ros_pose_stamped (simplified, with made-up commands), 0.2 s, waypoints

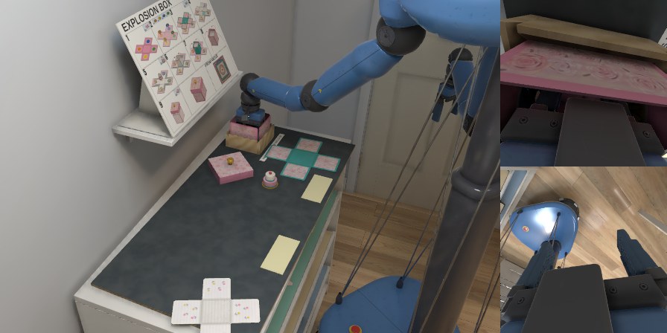R 289 -369 966, 0 0 -100, 0 -100 0, 94. L 629 281 893, 0 0 -100, -84 -55 0, 55. Base. Camera -700 1139 1881, 69 -44 -58, -54 -84 1
right_pose: {position: {x: 0.2886, y: -0.3694, z: 0.9664}, orientation: {x: -1.000, y: 0.000, z: 0.000, w: 0.000}}
right_gripper: {position: 0.0940}
left_pose: {position: {x: 0.6287, y: 0.2811, z: 0.8925}, orientation: {x: 0.880, y: -0.475, z: 0.000, w: 0.002}}
left_gripper: {position: 0.0547}
base: {forward: 0.0000, left: 0.0000, turn_left: 0.000}

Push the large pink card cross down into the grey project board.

right_pose: {position: {x: 0.2895, y: -0.3692, z: 0.9661}, orientation: {x: -1.000, y: 0.000, z: 0.000, w: 0.000}}
left_pose: {position: {x: 0.6287, y: 0.2812, z: 0.8897}, orientation: {x: 0.880, y: -0.475, z: -0.001, w: 0.004}}
left_gripper: {position: 0.0549}
